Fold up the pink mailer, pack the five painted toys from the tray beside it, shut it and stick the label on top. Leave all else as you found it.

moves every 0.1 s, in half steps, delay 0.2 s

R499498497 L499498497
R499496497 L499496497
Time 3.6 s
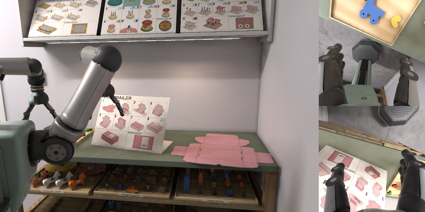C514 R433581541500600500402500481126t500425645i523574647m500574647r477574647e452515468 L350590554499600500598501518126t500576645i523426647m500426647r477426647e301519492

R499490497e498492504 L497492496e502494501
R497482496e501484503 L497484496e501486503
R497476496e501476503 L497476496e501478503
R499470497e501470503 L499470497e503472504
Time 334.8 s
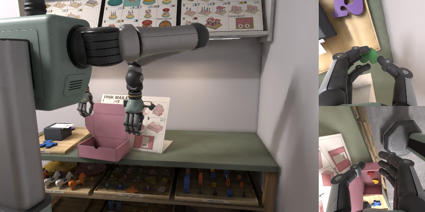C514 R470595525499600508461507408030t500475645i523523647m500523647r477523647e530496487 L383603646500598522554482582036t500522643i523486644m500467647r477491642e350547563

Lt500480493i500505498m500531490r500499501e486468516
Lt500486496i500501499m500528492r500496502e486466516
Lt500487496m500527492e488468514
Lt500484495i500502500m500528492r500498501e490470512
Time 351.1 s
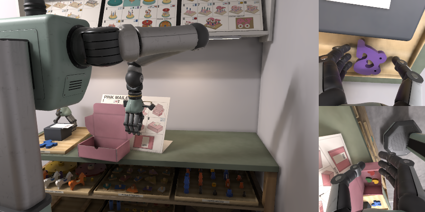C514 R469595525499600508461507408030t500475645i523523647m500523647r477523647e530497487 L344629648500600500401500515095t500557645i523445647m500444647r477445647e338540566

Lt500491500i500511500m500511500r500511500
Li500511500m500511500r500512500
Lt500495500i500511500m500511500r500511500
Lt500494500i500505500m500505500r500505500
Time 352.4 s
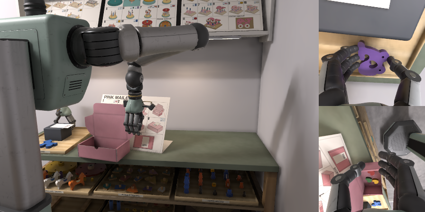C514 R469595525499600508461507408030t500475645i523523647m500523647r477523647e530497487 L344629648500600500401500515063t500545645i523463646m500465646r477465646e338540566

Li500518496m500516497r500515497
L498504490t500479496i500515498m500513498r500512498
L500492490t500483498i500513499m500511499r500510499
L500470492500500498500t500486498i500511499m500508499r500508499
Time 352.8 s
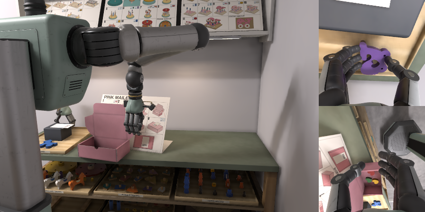C514 R470595525499600508461507408030t500475645i523523647m500523647r477523647e530497487 L344627648499600500401499515052t500539644i523467646m500469646r477470646e338540566

L502432494506500496500t500488498i500508499m500506499r500505499
L504402492514500498500t500490499i500506499m500504500r500503500
L504394488522500499500t500492499i500505499m500503500r500502500e489538480
L502408490524500499500t500493499e507546476
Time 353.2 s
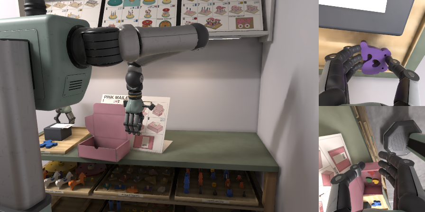C514 R469595525499600508461507408030t500475645i523523647m500523647r477523647e530497487 L344618648500600504401499515052t500540645i523468647m500470646r477471646e334543564

L500450492514500500500
L502484496m500503499
hold
hold
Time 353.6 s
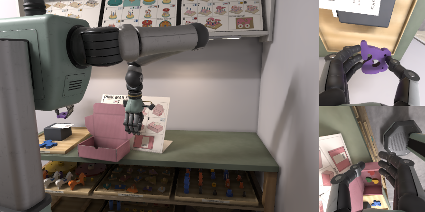C514 R470595524499600508461507408030t500475645i523523647m500523647r477523647e530497487 L344603647499598517401497515053t500541645i523468647m500470647r477471647e335549561

Lt500492499
Lt500491499m500504499
hold
hold
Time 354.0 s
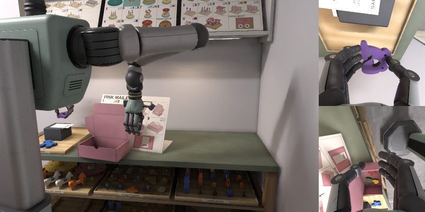C514 R469595525499600508461507408030t500475645i523523647m500523647r477523647e530497487 L344603647499599517401497515053t500541645i523468647m500470647r477471647e335549561

L504494496514500500500r500503499
L504492494526500501500e499566456
L502492490530500501500e494576442
L500490490528500501500i500506499e482562443
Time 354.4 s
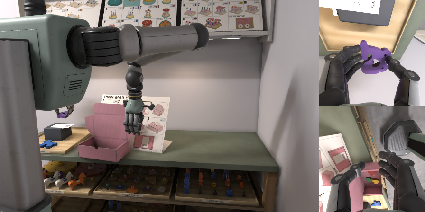C514 R470595525499600508461507408030t500475645i523523647m500523647r477523647e530497487 L344603648499597524401495515053t500541645i523468647m500470646r477471646e335556556

L502492492518502501500t500490499e483534465
hold
hold
hold
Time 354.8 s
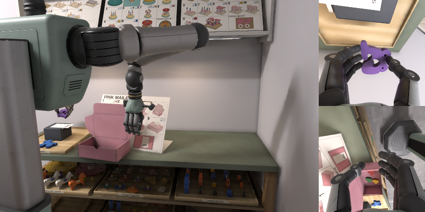C514 R469595524499600508461507408030t500475645i523523647m500523647r477523647e530497487 L344602647499592539401493514053t500541645i523468647m500470646r477471646e333565548

L500496498
hold
hold
L498496498
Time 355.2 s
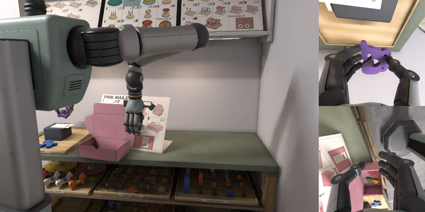C514 R469595525499600508461507408030t500475645i523523647m500523647r477523647e530497487 L344602647499592539401493514053t500541645i523468647m500470646r477471646e333565548

hold
hold
hold
hold
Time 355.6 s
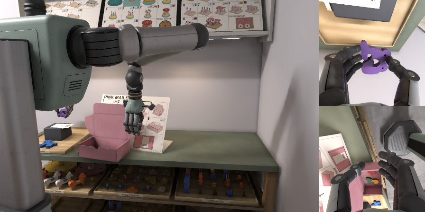C514 R469595525499600508461507408030t500475645i523523647m500523647r477523647e530497487 L344602647499592539401493514053t500541645i523468647m500470646r477471646e332565549

L502496496e482488505
Le466476511
Le458470515
Le456470515
L498498496500500498500e458468513
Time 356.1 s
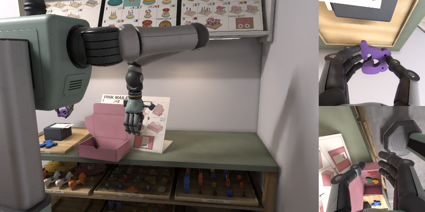C514 R469595525499600508461507408030t500475645i523523647m500523647r477523647e530497487 L344602647499592539401493514053t500541645i523468647m500470646r477471646e327561550

L502498496e448458514
Le456458513
L500498496e464462513
Le466460513
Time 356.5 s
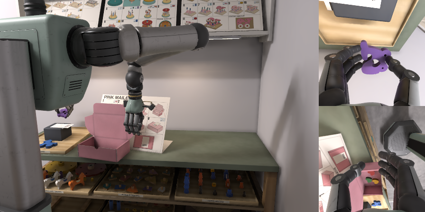C514 R469595525499600508461507408030t500475645i523523647m500523647r477523647e530496487 L344602647499592539401493514053t500541645i523468647m500470646r477471646e317554552

Le472460511
Le474458511
Le476458511
Le480460511
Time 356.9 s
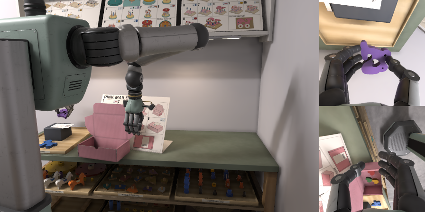C514 R469595525499600508461507408030t500475645i523523647m500523647r477523647e530496487 L344602647499592539401493514053t500541645i523468647m500470646r477471646e310545554

L500496496e484460512
L500498496e488460512
Le490458512
Le492460512
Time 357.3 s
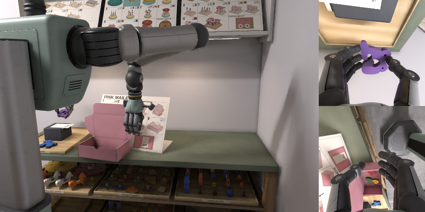C514 R469595525499600508461507408030t500475645i523523647m500523647r477523647e530496487 L344602647499592539401493514053t500541645i523468647m500470646r477471646e305536556

Le494462512
L500498496e498462512
Le500462512
Le502462512
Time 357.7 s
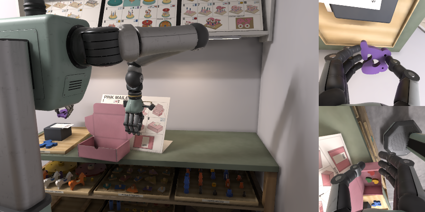C514 R469595525499600508461507408030t500475645i523523647m500523647r477523647e530497487 L344602647499592539401493514053t500541645i523468647m500470646r477471646e302527558

Le502464510
L502496496e504464510
L500498496e508474510
hold
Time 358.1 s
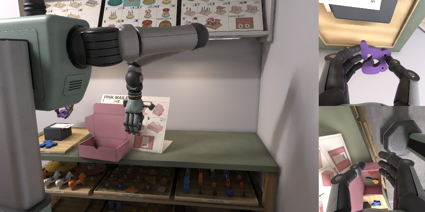C514 R469595525499600508461507408030t500475645i523523647m500523647r477523647e530497487 L344602647499592539401493514053t500541645i523468647m500470646r477471646e302519560

hold
hold
hold
L519496455494500498500
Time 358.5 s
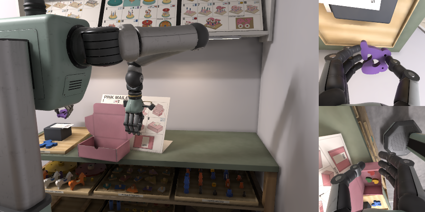C514 R469595525499600508461507408030t500475645i523523647m500523647r477523647e530497487 L344602647499592539401493514053t500541645i523468647m500470646r477471646e302518560

L539494413486500498500
L545492401486500498500
L545494401486500498500
L543496399484502498500
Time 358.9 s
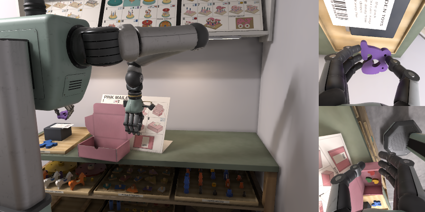C514 R469595525499600508461507408030t500475645i523523647m500523647r477523647e530497487 L350601633500595533401495514053t500541645i523468647m500470646r477471646e299517558

L543496401484502498500
L543498399488506500500e500488502
L541500399490510500500e498482502
L539500397492512500500e504484504
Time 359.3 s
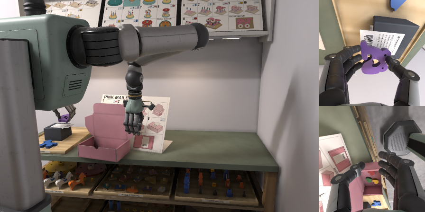C514 R469595525499600508461507408030t500475645i523523647m500523647r477523647e530497487 L360601611502597523401498517053t500541645i523468647m500470646r477471646e297516557

L539504397492512502500e506482508
L541504397492512500500e518472515
L541502399492512500500e520476517
L541502399492512500500e531476521
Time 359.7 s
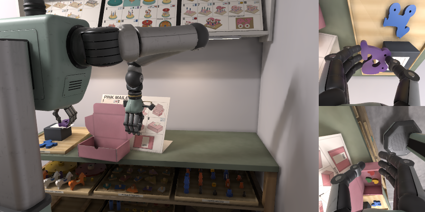C514 R469595525499600508461507408030t500475645i523523647m500523647r477523647e530497487 L368602590503598518403499526053t500541645i523468647m500470646r477471646e298512558

L543502401490512502500e543480527
L555502412490508502500e565478538
L570504424490506502500e591474547
L586502442490504504500e613482547
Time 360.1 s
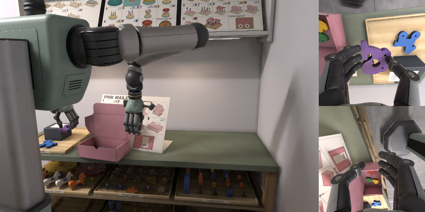C514 R469595525499600508461507408030t500475645i523523647m500523647r477523647e530496487 L378603569504599512406500533053t500541645i523468647m500470646r477471646e307507564

Re500500500 L599498457490502504500e625482542
L599502463490500504500e625482530
L599500465492500504500e621490520
L601502465494498506500e628498510
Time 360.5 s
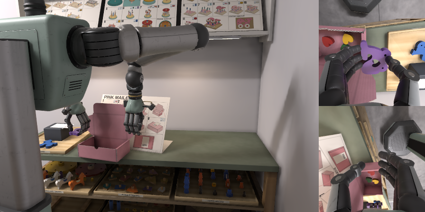C514 R470595525499600508461507408030t500475645i523523647m500523647r477523647e530497487 L398604558501600505406499535053t500541645i523468647m500470646r477471646e333502573

L599508467498496510500e644488496
L595520473507492518500e665494481
L587532479513488524500e673510461
L555548484509492518500e621522464
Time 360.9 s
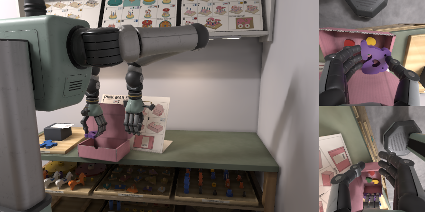C514 R470595525499600508461507408030t500475645i523523647m500523647r477523647e530497487 L420606552492600504406491532053t500541645i523468647m500470646r477471646e365501572

L518560493e555532482
L498560500502500498500
L494550502
L494540500
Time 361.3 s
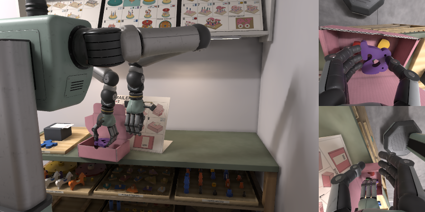C514 R470595524499600508461507408030t500475645i523523647m500523647r477523647e530497487 L428618550484598508405482527053t500541645i523468647m500470646r477471646e382507567

L498526498
L500512498
hold
hold
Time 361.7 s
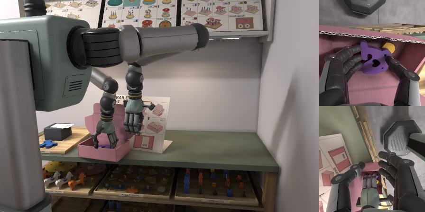C514 R470595525499600508461507408030t500475645i523523647m500523647r477523647e530497487 L427625550484598508405483528053t500541645i523468647m500470646r477471646e383512566

hold
hold
hold
L498500500
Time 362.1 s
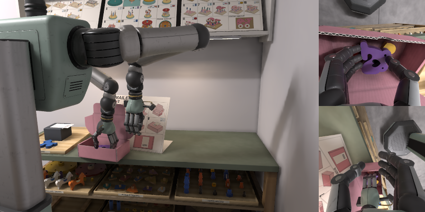C514 R470595525499600508461507408030t500475645i523523647m500523647r477523647e530497487 L427625550484598508405483528053t500541645i523468647m500470646r477471646e383512566

L496502500
hold
hold
Lt500491499i500505499m500503500
Lt500496500i500502500m500501500r500501500
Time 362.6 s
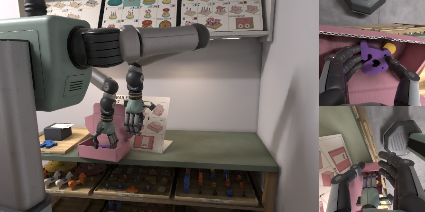C514 R470595524499600508461507408030t500475645i523523647m500523647r477523647e530497487 L427625550484598508405483528053t500541645i523468647m500470646r477471646e382512566

Lt500501500i500499500m500499500r500499500
hold
Lt500501500i500499500m500499500r500499500
Lt500502500i500498500m500498500r500498500
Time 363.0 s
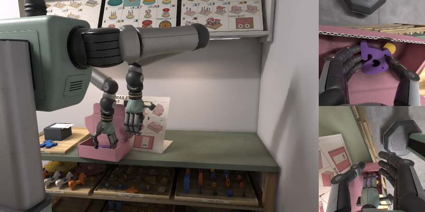C514 R470595525499600508461507408030t500475645i523523647m500523647r477523647e530497487 L427625550484598508405483528054t500541645i523467647m500469646r477470646e382512566

Lt500503500i500495500m500495500r500495500
Lt500506500i500491500m500489500r500489500
Lt500509500i500486500m500487500r500486500
Lt500511500i500482499m500486500r500485500
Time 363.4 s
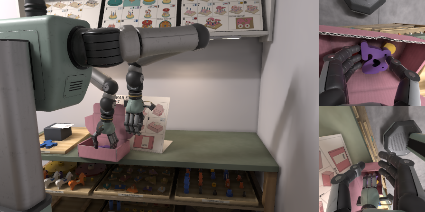C514 R470595524499600508461507408030t500475645i523523647m500523647r477523647e530497487 L427625550484598508405483528062t500544645i523464647m500464647r477465646e382512566

Lt500512500i500478499m500487500r500487500
Lt500510500i500478498m500490500r500489500
Lt500506500i500481498
Lt500502500i500496500m500495500
